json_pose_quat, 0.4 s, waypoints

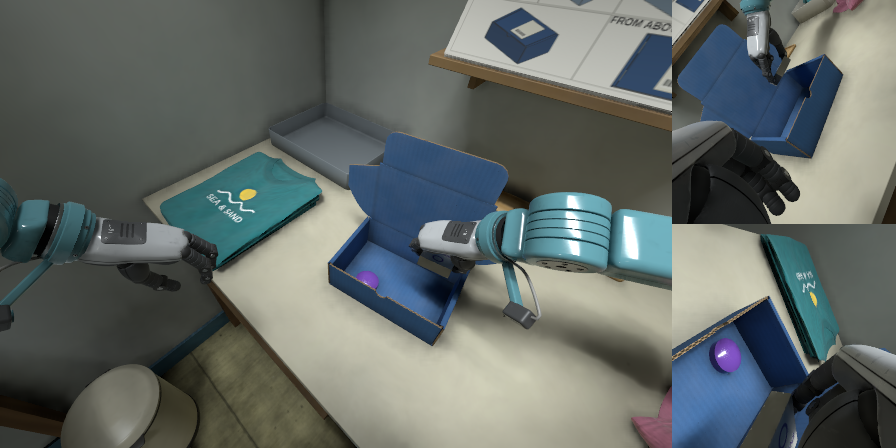R 455 -177 921, 30 -21 -93, 55 84 -1, 32, tips 14 15 124, 15 79 125, 6 45 63. L 385 214 969, 13 -6 -99, -36 93 -10, 27, tips 15 -26 124, 21 -68 126, 4 -68 125. Base. Head 0 47. Camera 161 0 1328, 68 0 -73, 0 -100 0
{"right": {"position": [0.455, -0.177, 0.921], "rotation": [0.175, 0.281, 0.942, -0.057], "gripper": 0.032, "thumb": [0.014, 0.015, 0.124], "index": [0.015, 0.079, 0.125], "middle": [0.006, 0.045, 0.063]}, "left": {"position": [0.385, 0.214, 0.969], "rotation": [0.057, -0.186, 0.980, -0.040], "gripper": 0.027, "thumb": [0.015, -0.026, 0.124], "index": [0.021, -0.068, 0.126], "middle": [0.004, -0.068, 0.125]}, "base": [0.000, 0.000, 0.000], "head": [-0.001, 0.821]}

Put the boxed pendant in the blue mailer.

{"right": {"position": [0.512, -0.121, 0.915], "rotation": [0.318, 0.275, 0.902, -0.098], "gripper": 0.017, "thumb": [0.014, 0.033, 0.121], "index": [0.018, 0.059, 0.122], "middle": [0.006, 0.045, 0.062]}, "left": {"rotation": [0.056, -0.186, 0.980, -0.041], "gripper": 0.028, "thumb": [0.015, -0.025, 0.124]}}
